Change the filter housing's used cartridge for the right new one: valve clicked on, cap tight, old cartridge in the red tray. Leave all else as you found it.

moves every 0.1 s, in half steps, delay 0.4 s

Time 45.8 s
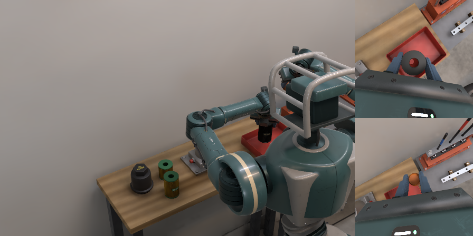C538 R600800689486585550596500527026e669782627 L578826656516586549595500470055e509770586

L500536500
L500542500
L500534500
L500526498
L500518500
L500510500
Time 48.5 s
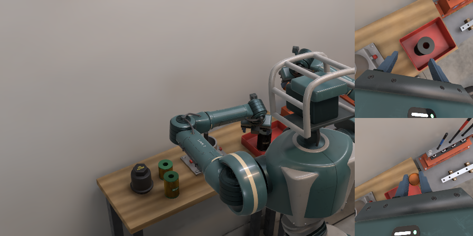C538 R600800689486585550596500527026e669782627 L564825642510586549598499481080e493769579

L406502435496474499500
L408502433498474500500e439492422
L408502433498474502500
L408500435498474502500
L408500435498474502500
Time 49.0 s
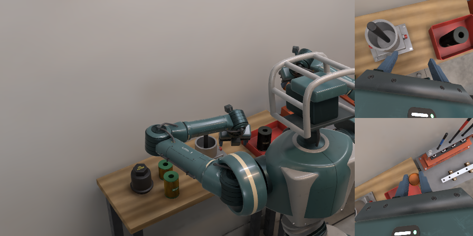C538 R600800689486585550596500527026e669782627 L539824624499588547600499504080e474767564

L408500433500474502500
L410500433500476500500
L410500435500476500500e475494390
L410500435502474502500
L423500444502478502500
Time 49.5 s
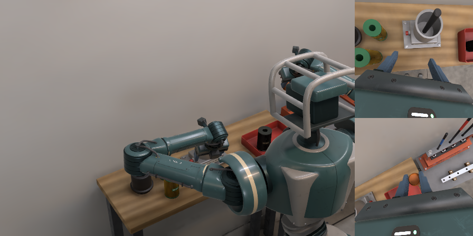C538 R600800689486585550596500527026e669782627 L515824606488589544596499528080e460766540

L443500457500484502500
L464500475500490500500
L482500489500494500500
hold
L498500500
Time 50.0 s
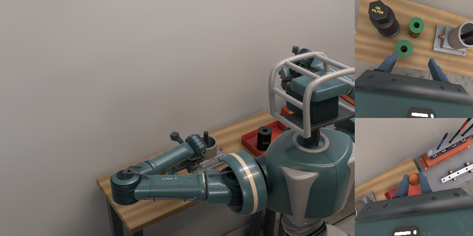C538 R600800689486585550596500527026e669782627 L491824589477588542587500549080e454766510

hold
L500500500
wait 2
L494522513
L487544526
L484554532
L487552530
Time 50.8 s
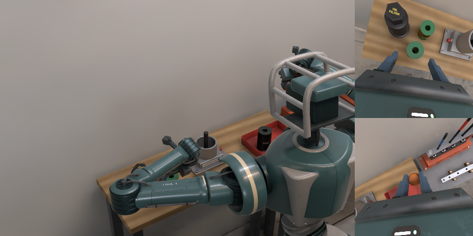C538 R600800689486585550596500527026e669782627 L486824585475588540585500553080e455767504

L490540523
L492528513
L495516507
hold
hold
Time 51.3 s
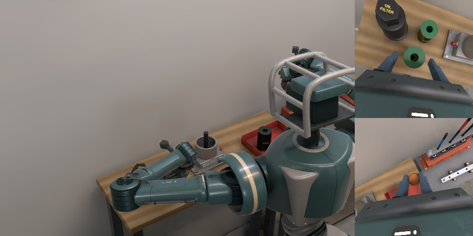C538 R600800689486585550596500527026e669782627 L483835591475588540585500553080e454770510

hold
L500500500
L500500500500500500469
Le499490504
hold
hold
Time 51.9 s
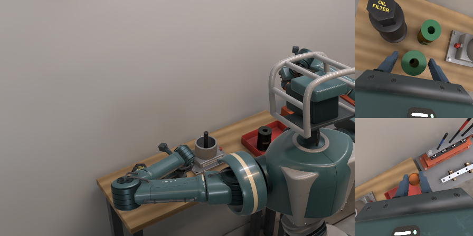C538 R600800689486585550596500527026e669782627 L482838593475588540585500553080e454771511

hold
hold
L500496500
L500468500
L500434500
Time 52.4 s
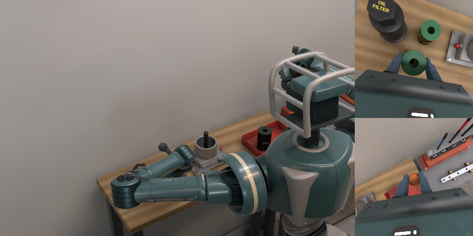C538 R600800689486585550596500527026e669782627 L482838593475588540585500553055e454770512

L500410498
L502398500
L504394503
L507396507500502500500
L520404526500508500500
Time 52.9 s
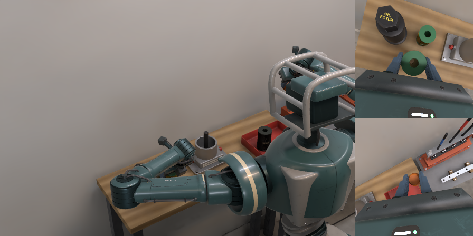C538 R600800689486585550596500527026e669782627 L482829593475588540585500553055e454768510

L534418547498512500500e504460560
L549446568498518500500
L559472580500522500500
L564490585500524500500
L566496587500524500500
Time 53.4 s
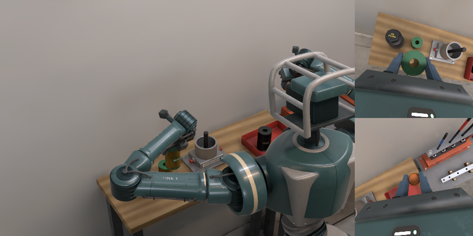C538 R600800689486585550596500527026e669782627 L485802597477588541587500550055e454760512

L566500587502524500500e533488589
L566500587502524500500
L564500586502524500500
L561502582502522500500
L543510556504516501500
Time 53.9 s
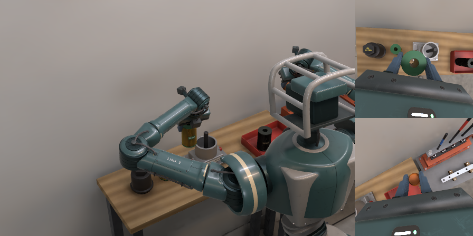C538 R600800689486585550596500527026e669782627 L501796619486589544595500531055e459754536

L523518530
L506516511502504500500
L502508502
L500504500
hold
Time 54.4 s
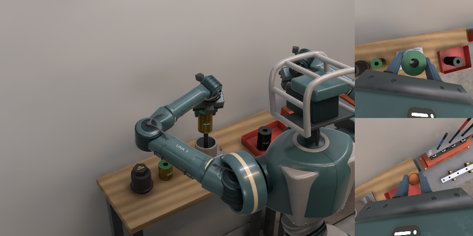C538 R600800690486585550596500527026e669782627 L516798638494588547599500513055e469753556

hold
hold
L500510500
L500522502
L498528502
L500524500
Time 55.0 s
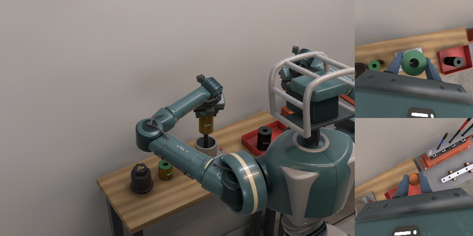C538 R600800689486585550596500527026e669782627 L516800639494588547599500512055e470755557

L500514500
hold
hold
L498532500
L498554500
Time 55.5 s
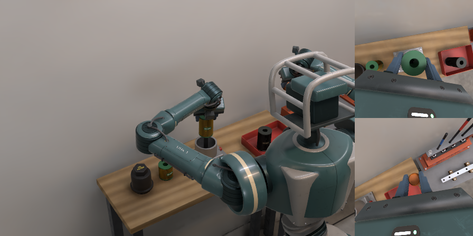C538 R600800689486585550596500527026e669782627 L517804639494588548599500512055e470757557

L498568500e501524504
L498570500
L498568500
L498566500
L498558500
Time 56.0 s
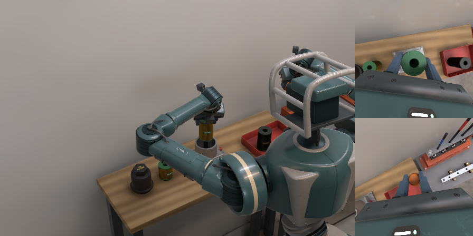C538 R600800689486585550596500527026e669782627 L517810639494587548599500512055e469760558

L498550500
L498540500
L498534500
L498524500
L498516500
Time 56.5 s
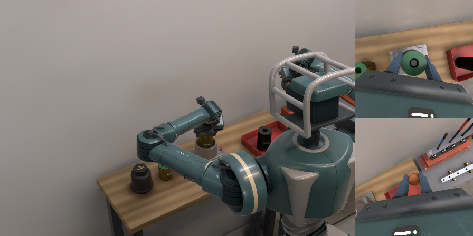C538 R600800689486585550596500527026e669782627 L517825639494588548599500512055e470766558

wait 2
L498508500
L498502500498498500525
hold
L500500500
hold
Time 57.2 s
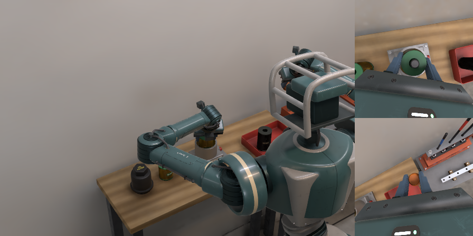C538 R600800689486585550596500527026e669782627 L516829639494587548599500512055e470769558

L500498500
hold
R496502497
R473504483500494500500
R445504468498486500500
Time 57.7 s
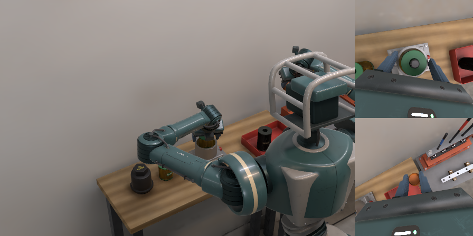C538 R600800689486585550596500527026e669782627 L516829639494588547599500513080e470769558

R423506456498482498500
R413506450498480498500 L500496498
R410508447498478500500 L501472492
R408508445498478500500e472506509 L499446484500500500490e490468488
R408506445498478500500e441508512 L490432474499494496500e488460478
R408506447498478500500 L477436468495486491500
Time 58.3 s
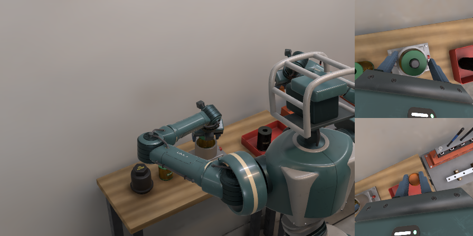C538 R590801683482586548594500535026e664783629 L516829639494588547599500513080e470769558

R408510447498478500500 L456464464491474484500
R408508447500478502500 L438494461487462481500
R408506445500478502500 L428510457485456479500
R410506445500478500500 L428514459485456479500
R408506447500478500500 L428512459485456481500
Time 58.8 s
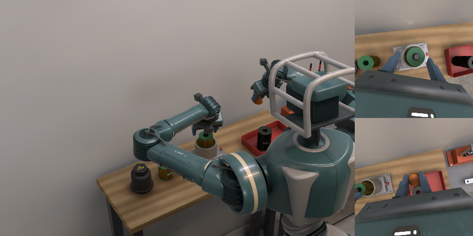C538 R565803668474587542585500553026e648785633 L514815634494589546598497518070e467762554

R408506447502478502500 L428512459485456483500
R410506447502478502500 L428512459484454485500
R410508445502478502500 L428512459486454485500e487500459
R414510448502480502500 L428510459486454487500e489498461
R423514454502480502500 L428510459484454489500e491498468
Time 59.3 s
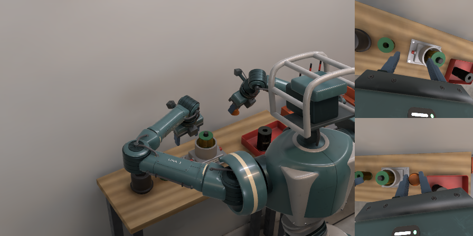C538 R540805654466587536572500570026e629786633 L496816623496595532583485554070e460763541

R448520471502486502500 L428512459483454491500
R476526486500494502500 L428510459485454491500
R493520495 L430510459485452493500
R498510498 L432510461485454495500
R500504500 L441508467486462498500
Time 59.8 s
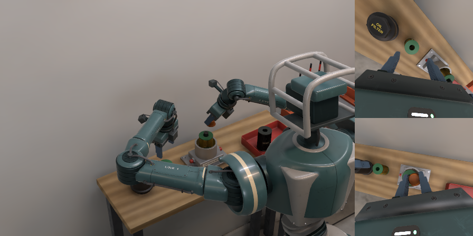C538 R517808639458586530557500582026e611786629 L476819611498599517549486586070e456764530

L457506476490474498500
L476504486494484499500
L491502494
hold
hold
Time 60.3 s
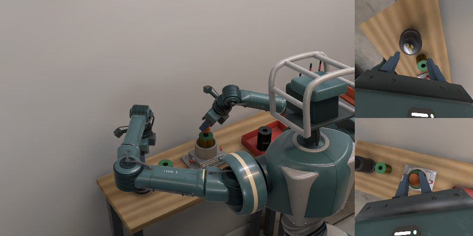C538 R514812637456585528555500584026e610788628 L458822601500600503509497600070e455765525

L500498500500500500500
hold
hold
hold
R502512500
R502522500
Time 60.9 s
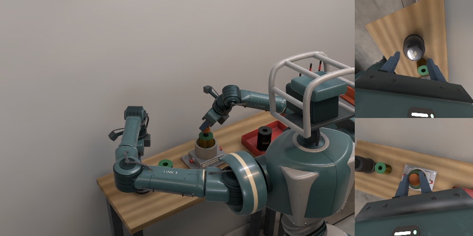C538 R514812637456585528555500584026e610788628 L455823599500600500502500600070e455765524

R500524500
R500522500
R500522498
R502526498
R500530500
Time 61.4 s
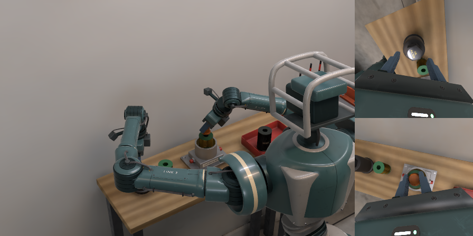C538 R514815637456585528555500584026e610789628 L455822599500600500502500600070e455765524

R500536500
R500536500
hold
R500526500
R500512500 L498502502
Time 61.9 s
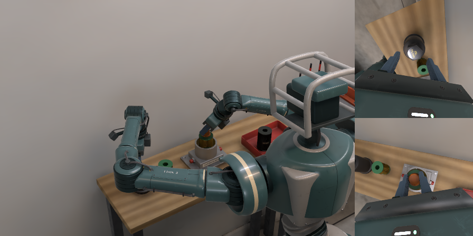C538 R514817637455584529555500584026e611791628 L455822599500600500502500600070e455765524

R500504500
R500498500
R500496500
hold
R500494500
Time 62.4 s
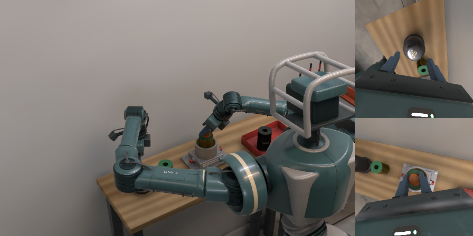C538 R514818637456585529555500584026e611791628 L455823599500600500502500600070e455765524

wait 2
R500498500 L500526500500496500494
R500500500500500500534 L498552500500492500500
L498554500
L500538502
L500522500
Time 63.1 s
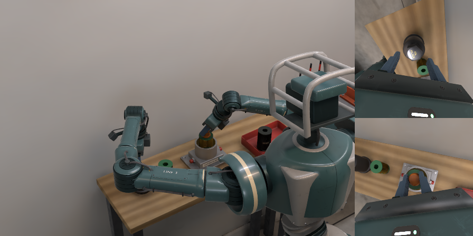C538 R514818637456585528555500584026e611791628 L455823599500600500502500600070e455765524

L500510500
hold
hold
L502500500500500500460
L502500500500500500460
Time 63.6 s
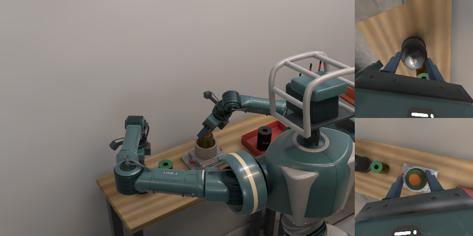C538 R514818637456585528555500584060e611791628 L454833599500600500499500600064e455768525

L500500500500500500460
L500500500500500500460
L500500500500500500460
L500500500500500500490
R502496498 L500500500500500500490
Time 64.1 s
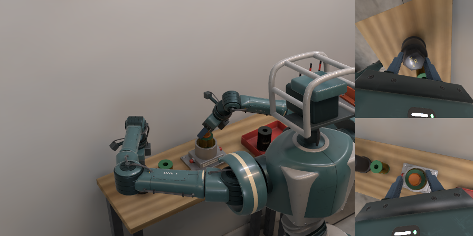C538 R514818637456585528555500584060e611791628 L455833599500600500499500600049e455768525

R512472492 L500500500500500500490
R527448486500500500540
R551442487500504500540
R574450493498510498540
R591466500496514497540
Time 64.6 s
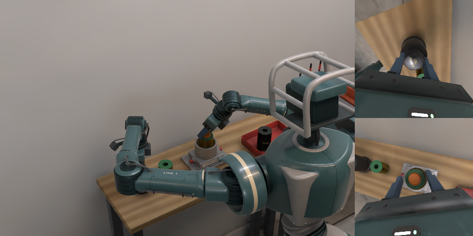C538 R514817637456586528555500584060e611791628 L454833599500600500499500600046e455768525

R601482506496516497500
R606490509497516495500
R606490509497518495500e574504505
R604490508497518495500e577502501
R598490507497516495500e585480503
